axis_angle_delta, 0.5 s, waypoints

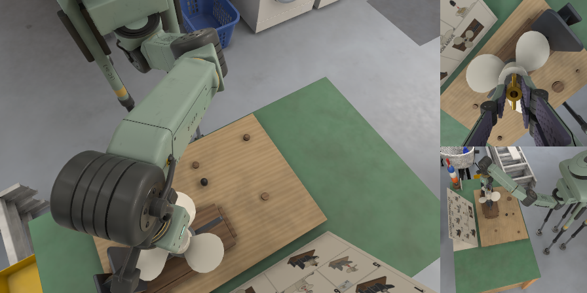R 775 -161 278, 2 -2 -100, -75 -67 0, 20. Base. Camera 863 -102 736, -37 20 -91, 51 86 -2

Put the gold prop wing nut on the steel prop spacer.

position: 0.0 -0.1 -1.8; rotation: 0.57 0.60 -0.56 1.8; gripper: 0.2
base: 0.0 0.0 0.0
